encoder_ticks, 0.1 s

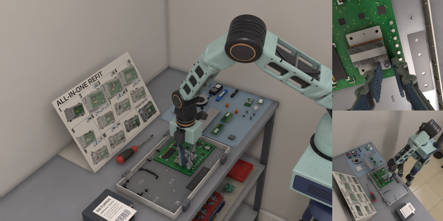R joints -38 50 -28 108 41 33 71, 479 121 42, 0 0 -100, -100 -2 0, 22. Torso joints 442. Base. Camera -115 1019 1077, 48 -64 -60, -81 -58 -3
1619,2616,1727,3278,2518,2423,2856,22,442,0,0,2048

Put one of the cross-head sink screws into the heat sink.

1614,2585,1707,3292,2500,2442,2858,22,442,0,0,2048
